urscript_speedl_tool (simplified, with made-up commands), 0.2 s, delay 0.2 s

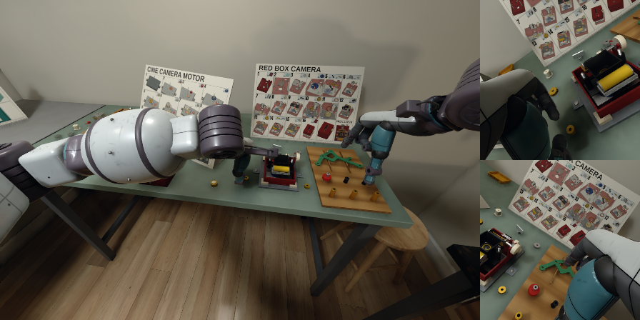R 306 294 370, -10 99 4, 3 -4 100, 84, tips 21 -13 152, 21 128 153, 8 55 93. L 7 388 412, 1 100 5, -15 5 -99, 14, tips 24 -34 133, 26 -82 135, 8 -54 93. Base. Head 9 39. Camera 422, 0 63 78, 100 0 0

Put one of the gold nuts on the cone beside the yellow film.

right: speedl(in_tool([0.000, 0.000, 0.000, 0.00, 0.00, 0.00]), a=5)
right: rq_move(91)
right: set_thumb([-0.001, 0.045, 0.008])
right: set_index([0.000, -0.027, 0.008])
right: set_middle([0.000, 0.000, 0.000])
left: speedl(in_tool([0.026, -0.025, 0.051, 0.00, 0.00, 0.00]), a=5)
left: rq_move(226)
left: set_thumb([0.000, 0.000, 0.000])
left: set_index([0.000, 0.000, 0.000])
left: set_middle([0.000, 0.000, 0.000])
set_base([0.000, 0.000, 0.00])
set_head([0.00, 0.00])
